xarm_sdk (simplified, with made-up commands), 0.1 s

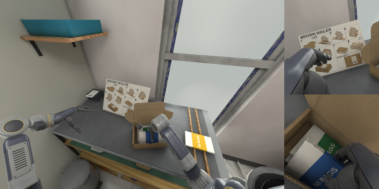R 437 -112 895, -26 1 -97, 97 -3 -26, 12, tips 16 36 121, 21 63 124, 4 64 124, -12 63 122, -27 87 110. L 472 262 1079, 10 -52 -85, -89 34 -31, 96, tips 15 12 123, 21 -106 124, 4 -106 125, -12 -107 121, -28 -105 102. Base. Camera 119 -9 1510, 78 -9 -62, -11 -99 0
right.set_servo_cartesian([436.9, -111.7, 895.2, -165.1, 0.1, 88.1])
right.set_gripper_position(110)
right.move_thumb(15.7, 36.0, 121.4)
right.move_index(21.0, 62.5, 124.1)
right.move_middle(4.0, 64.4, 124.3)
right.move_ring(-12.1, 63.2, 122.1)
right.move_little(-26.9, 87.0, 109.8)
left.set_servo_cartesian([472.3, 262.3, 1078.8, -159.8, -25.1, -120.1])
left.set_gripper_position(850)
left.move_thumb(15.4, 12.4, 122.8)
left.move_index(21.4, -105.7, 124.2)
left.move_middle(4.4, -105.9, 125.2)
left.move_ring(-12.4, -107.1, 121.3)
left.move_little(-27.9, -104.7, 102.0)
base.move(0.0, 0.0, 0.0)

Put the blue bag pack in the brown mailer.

right.set_servo_cartesian([431.4, -111.4, 900.9, -163.1, -0.1, 88.1])
right.set_gripper_position(0)
right.move_thumb(15.7, 39.9, 120.8)
right.move_index(21.0, 58.5, 124.1)
right.move_middle(4.0, 62.4, 124.3)
right.move_ring(-12.1, 60.9, 122.0)
right.move_little(-27.1, 89.7, 108.7)
left.set_servo_cartesian([472.2, 262.4, 1078.9, -159.7, -25.1, -120.2])
left.move_thumb(15.4, 12.5, 122.8)
left.move_index(21.3, -105.9, 124.3)
left.move_middle(4.4, -106.1, 125.2)
left.move_ring(-12.8, -106.8, 121.1)
left.move_little(-27.6, -104.1, 102.5)
base.move(0.0, 0.1, 0.0)
